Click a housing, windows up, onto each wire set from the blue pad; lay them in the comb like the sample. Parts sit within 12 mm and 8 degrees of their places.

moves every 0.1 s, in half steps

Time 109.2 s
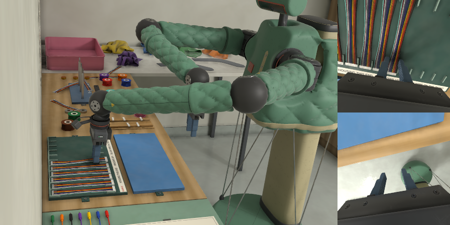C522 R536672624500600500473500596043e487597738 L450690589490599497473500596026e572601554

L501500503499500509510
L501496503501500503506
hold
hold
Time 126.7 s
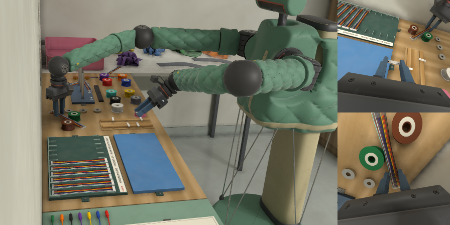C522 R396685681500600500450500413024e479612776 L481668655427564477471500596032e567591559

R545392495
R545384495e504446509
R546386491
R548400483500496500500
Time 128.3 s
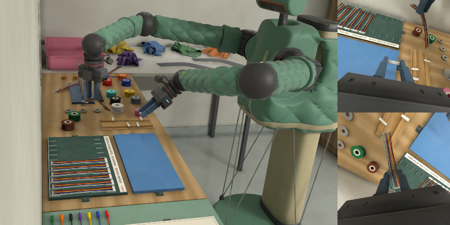C522 R438654647500600500592500461024e481595768 L486665646427564478471500596032e576590552

R555500445498406499500 L523484460e551502471
R554498444500408500500 L521482462e550502472
R556500443500408500500 L523482460e552504473
R557496441500406500500 L524482458e555504473
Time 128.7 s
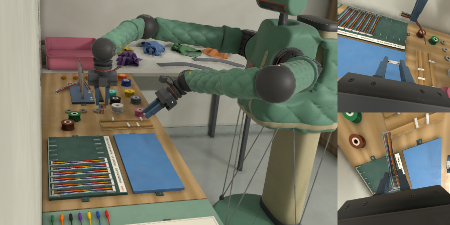C522 R449654635500600501597500526024e482596759 L490662638427564478471500596032e588589546

R555496445498408499500 L523482460
R555498445498408499500 L523482460
R554498447498408499500 L523482460498502499500
R555498445500406500500 L523484460
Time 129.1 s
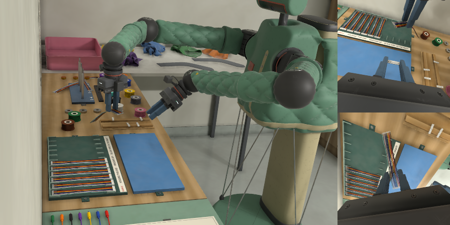C522 R460654623501600500560500580024e484598750 L495659629427564479472501596032e601590541

R556498443499406502500 L523484460e558506479
R555498445499408502500 L523482460e555504483
R555498445500408500500 L521480459e558508482
R549498451500418500500 L514482459e557512481
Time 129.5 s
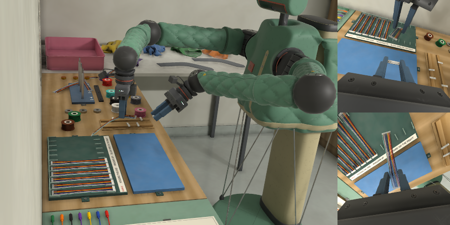C522 R471654611500600501499499600024e487599739 L499656620427565479473501596032e614591536

R542498458498430499500 L502484459e547510485
R526498476498456499500 L484488464500502500500e525506494
L468490471e507504497
R501496503 L459492482e487498502
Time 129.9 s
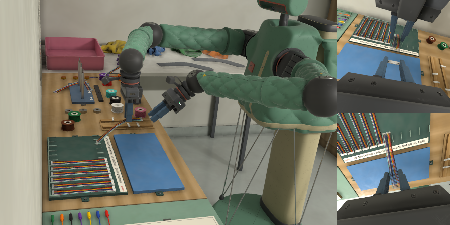C522 R476655607500600500473500596024e489600734 L495654612426565480473500596032e620591535

L460496489e475496506
L474496496
R503496502
hold
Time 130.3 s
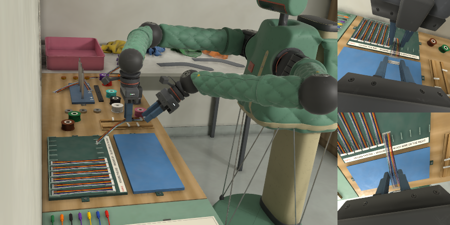C522 R476655607500600500473500596024e489600733 L491654611426565479473500596032e618590535

L502496501
hold
hold
L500496504
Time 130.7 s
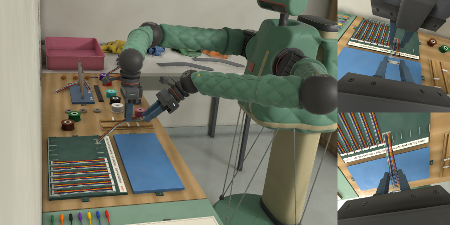C522 R476655607500600500473500596024e489600734 L490654611426565479473500596032e617590535

R501496503 L500496507
hold
R502496504
hold
hold
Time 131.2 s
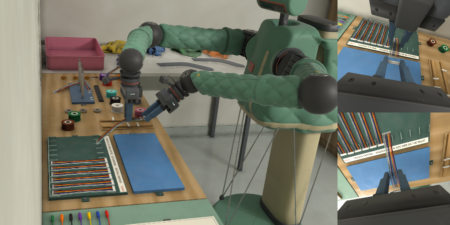C522 R476655607500600500474500596024e489600734 L490654611426565479473500596032e617590536

L494498501
L488498500
L488496500
L493496500
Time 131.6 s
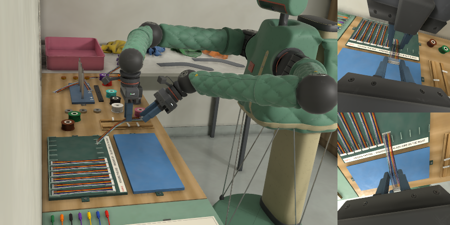C522 R476655607500600500474500596024e489600734 L488654611427565479473500596032e616590536

L497496501499498502500
hold
R502496504 L500496500
L498496499500500500500
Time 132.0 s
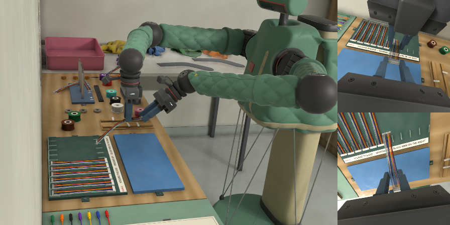C522 R475655607500600500474500596024e489600734 L488654611426564479473500596032e615590536

L498498499
hold
hold
L503498502
L502498504
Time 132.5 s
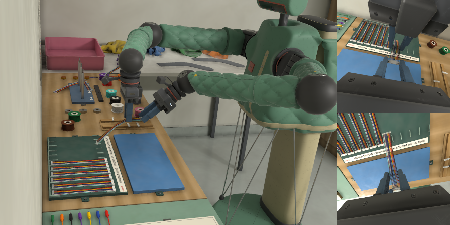C522 R476655607500600500474500596024e489600734 L488654610426564479473500596032e615591536

hold
L500496504
hold
hold
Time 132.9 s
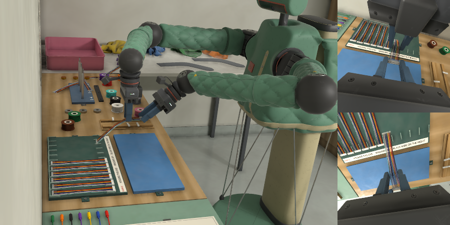C522 R475655607500600500473500596024e489600734 L487654610426564479473500596032e615590536

L501496503
hold
L502496501
hold
hold
L501496503
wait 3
L503494502
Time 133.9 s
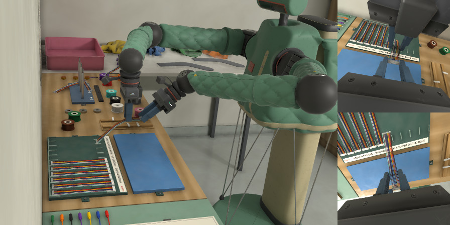C522 R476655607500600500474500596024e489600734 L487654610426564479473500596032e615590536

hold
hold
L501498503
hold
L499496502
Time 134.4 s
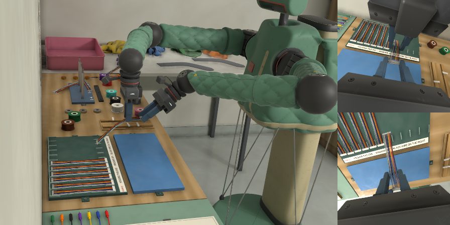C522 R476655607500600500474500596024e489600734 L487654610426564479473500596032e615591536

L499496502500500500510
L499496502500500500507
hold
hold
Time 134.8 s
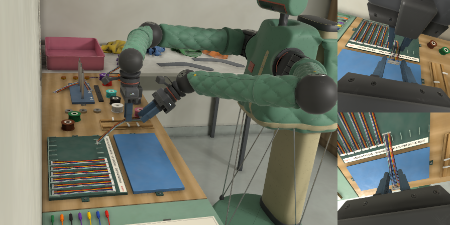C522 R476655607500600500474500596024e489600734 L487654610426564479473500596039e615590536

L507498504
L513502506
L519504507
L521506508e504504498
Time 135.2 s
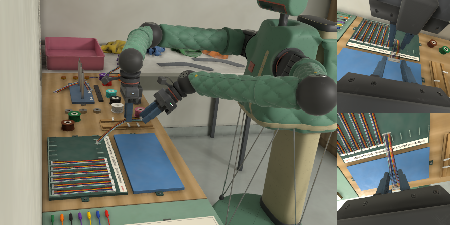C522 R476655607500600500474500596024e489600734 L489655611426564479473500596039e616591536

L517504506
L510500504
hold
hold
L502496504500500500477
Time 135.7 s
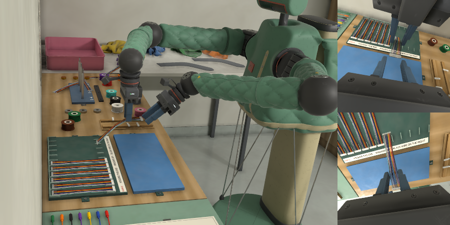C522 R475655607500600500474500596024e489600734 L491656611426564479473500596039e617591535

L502496504
hold
hold
hold
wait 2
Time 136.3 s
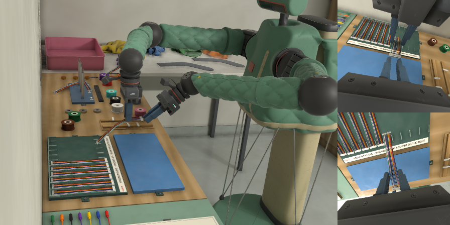C522 R476655607500600500474500596024e489600734 L491656611426564479473500596016e617591535

hold
L499498502
L493498500
L489496498
L487496499
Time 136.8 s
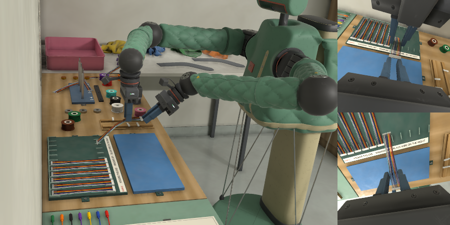C522 R475655607500600500474500596024e489600734 L490656611426564479473500596016e616591536

L485496498
L485496498
L486494496
L488496497
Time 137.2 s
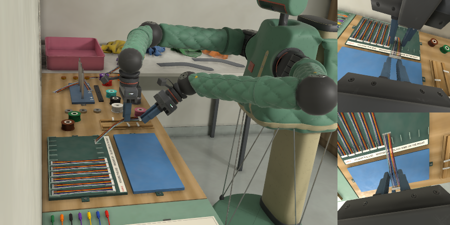C522 R474655607498600499474500596024e489600734 L489656611427565479473500596016e616591536

hold
L488496500
L493496500
L502496501
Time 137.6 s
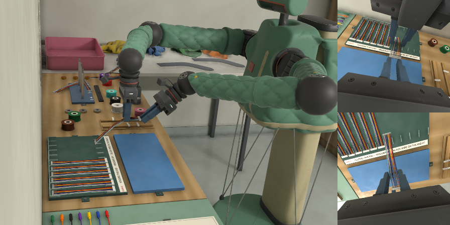C522 R474655607499600499474500596024e489600734 L489656611427565479473500596016e615591536

L510496504
L516496505
L515496507e499500502
hold
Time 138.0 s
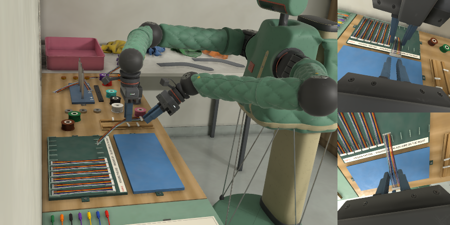C522 R476655607500600500474500596024e489600734 L491656611426564479473500596016e617592535

hold
hold
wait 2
L503496502
L503498502
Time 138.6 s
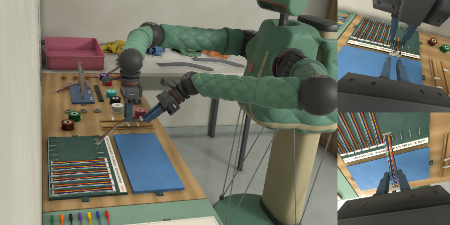C522 R476655607500600500474500596024e489600734 L491656611426564479473500596016e617591535

L503498502
hold
hold
R471504494 L515500498500500500506
R440510484 L529502492500500500518
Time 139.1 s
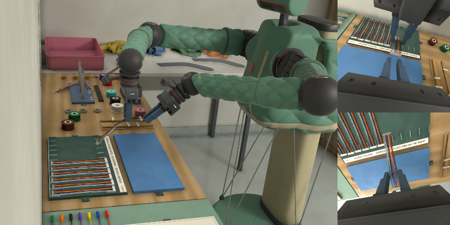C522 R474655607500600500473500596024e489600733 L492656611426564479473500596016e618592535

R416516476 L529508480
R408516474 L516510470500500500511
R403518475 L510512464
R403518475 L508510468
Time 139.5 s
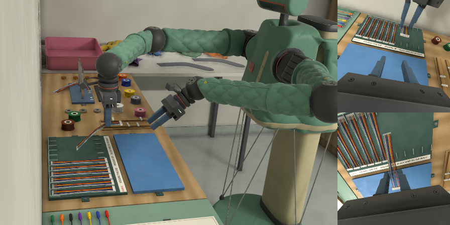C522 R455659601501600500473500596024e494604722 L496659605426564479473500596044e626596533

R408522478 L507506481
R422526482 Le504500498
R456540492
R493550503
